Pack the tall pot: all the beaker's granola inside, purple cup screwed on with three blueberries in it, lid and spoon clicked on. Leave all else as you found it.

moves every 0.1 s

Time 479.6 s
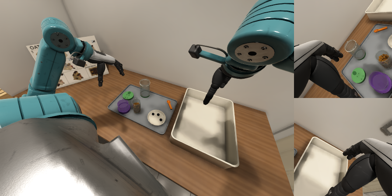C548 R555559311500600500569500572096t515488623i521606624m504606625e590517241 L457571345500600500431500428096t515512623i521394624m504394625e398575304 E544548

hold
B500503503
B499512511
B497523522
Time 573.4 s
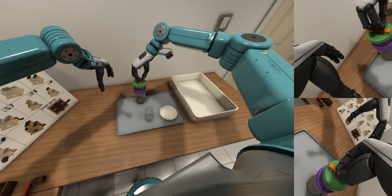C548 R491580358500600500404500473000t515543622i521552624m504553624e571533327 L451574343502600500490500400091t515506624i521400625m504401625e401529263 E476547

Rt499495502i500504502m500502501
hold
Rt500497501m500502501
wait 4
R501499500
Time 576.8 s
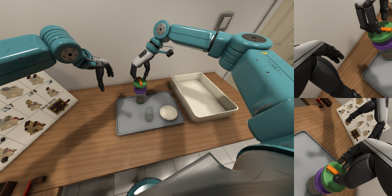C548 R492577358500600500404500473028t515531624i522577628m504571628e572533327 L451574343502600500490500400091t515506624i521400625m504401625e401529263 E476547

R528474494t500488500i499499497m500504497
R540481491t500484500i500506498m500508498e534491488
R546486490t500482500i500513499m500513499
R547488489t500482500i500516500m500516500
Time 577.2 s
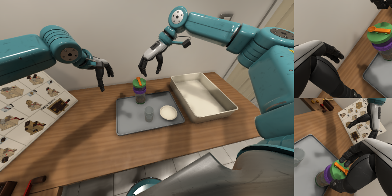C548 R506568355500600500404500473051t515515624i521580625m504580625e585529322 L451573343502600500490500400091t515506624i521400625m504401625e401529263 E476547

R540490491t500482500i500517500m500517500
R530493493t500485500i500513500m500514500
R518496496m500508500
Ri500503500
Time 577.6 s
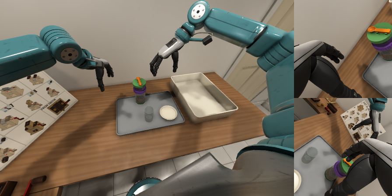C548 R520565352500600500404500473088t515495625i521599625m504599626e595530317 L451574343502600500490500400091t515506624i521400625m504401625e401529263 E476547

hold
hold
hold
hold
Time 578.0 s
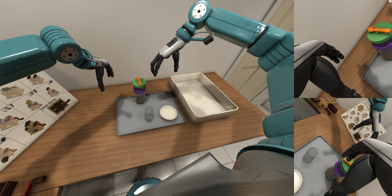C548 R520565352500600500404500473090t515494625i521600626m504599626e595530317 L451574343502600500490500400091t515506624i521400625m504401625e401529263 E476547

hold
hold
hold
hold
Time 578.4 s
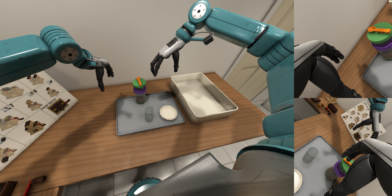C548 R520565352500600500404500473090t515494625i521600626m504599626e595530317 L451574343502600500490500400091t515506624i521400625m504401625e401529263 E476547

hold
hold
hold
hold
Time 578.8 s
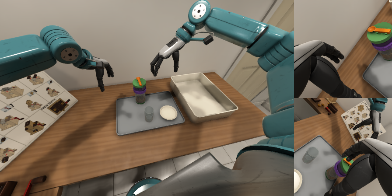C548 R520565352500600500404500473090t515494625i521600626m504599626e595530317 L451574343502600500490500400091t515506624i521400625m504401625e401529263 E476547

done
